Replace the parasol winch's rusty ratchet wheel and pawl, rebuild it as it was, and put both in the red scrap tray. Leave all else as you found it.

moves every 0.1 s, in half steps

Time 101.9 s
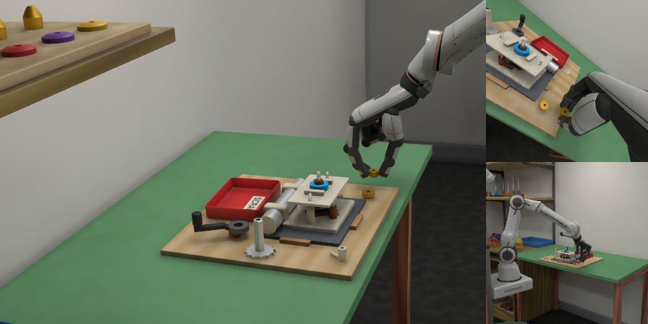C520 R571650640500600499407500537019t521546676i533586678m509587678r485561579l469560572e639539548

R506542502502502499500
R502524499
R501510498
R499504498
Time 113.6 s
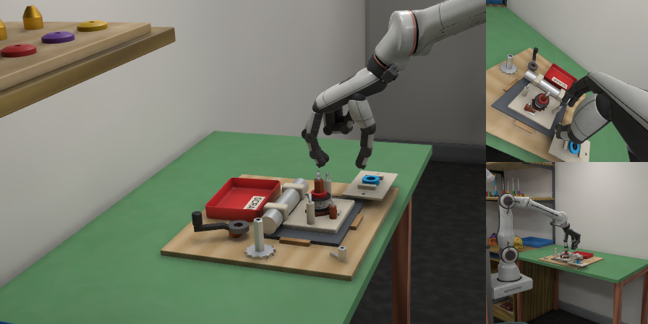C520 R547632613499600502408498539059t521524677i534604678m509604678r486557593l470555584e646537532

R447486441499498502500t500501500i500501500r500500501l500500501
R453488449t500506499i500498499m500498499r500500499l500500499
R468490461t500502500i500500501m499500500r500500501l500501500
R479492473t500503500i500499501m500499500r500500499l501500500
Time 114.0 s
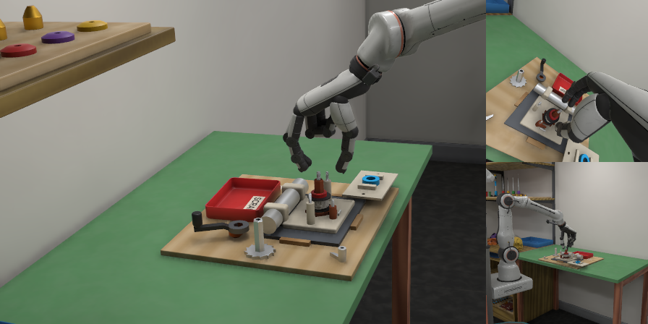C520 R538629602499600502408498538054t521528676i534604678m509604678r486557594l470556584e647537531

R487494486499498502500t500500501i500501500m500501500r500500501
Rm500501500
hold
hold
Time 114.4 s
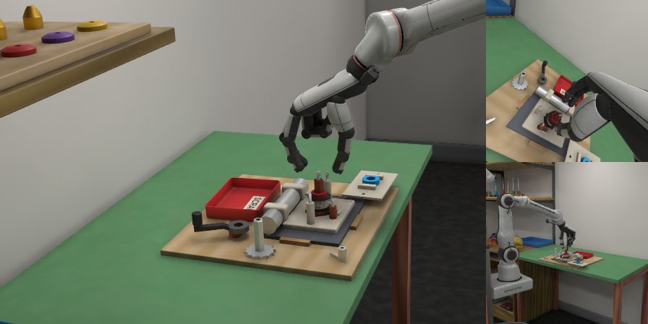C520 R536629601498600501407498537055t521529677i534605678m509604678r486557594l470555584e647537531

hold
hold
hold
R501516502
R501536504
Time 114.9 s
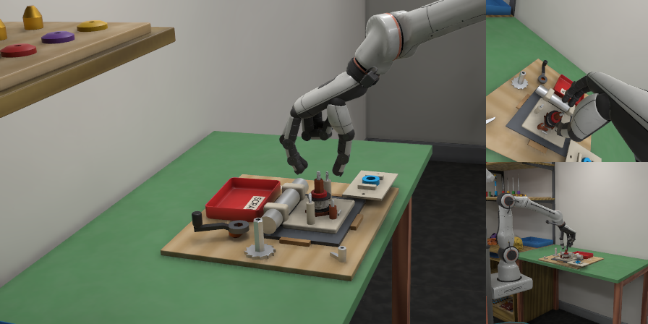C520 R536631602498600501407498537055t521529677i534605678m509605678r486557594l470555584e647537531

R501556502
R502566501499500502500
R502560501
R502546501
